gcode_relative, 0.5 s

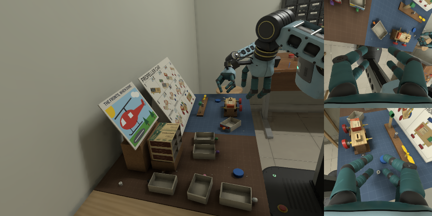R 448 -103 63, 19 79 -59, 97 -25 -1, 20, tips 19 -18 131, 19 18 131, -19 18 132, -19 -18 131. L 342 281 201, 16 -37 -91, 24 -88 40, 42, tips 19 28 131, 19 -29 131, -19 -29 131, -19 29 131. Base. Camera 405 946 450, 35 -84 -41, -94 -32 -14

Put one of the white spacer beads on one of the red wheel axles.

T1 G91 G1 X-1.7 Y-0.7 Z-13.0 A4.4 B-1.2 C-0.1 S19.6
T2 G91 G1 X0.0 Y-0.4 Z0.1 A0.0 B0.0 C0.0 S42.1
